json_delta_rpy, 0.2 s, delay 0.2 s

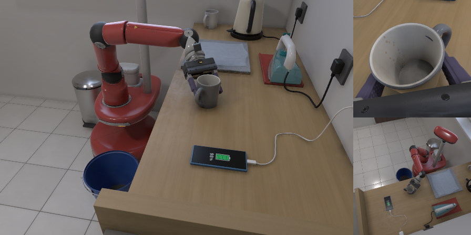R 460 537 802, 72 43 -55, 51 -86 -1, 78. Camera 1213 559 1268, -78 -14 -61, -18 98 0

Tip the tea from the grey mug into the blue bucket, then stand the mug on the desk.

{"arm": {"position": {"x": 0.1, "y": 0.0, "z": -0.3}, "grip": 0.99}}
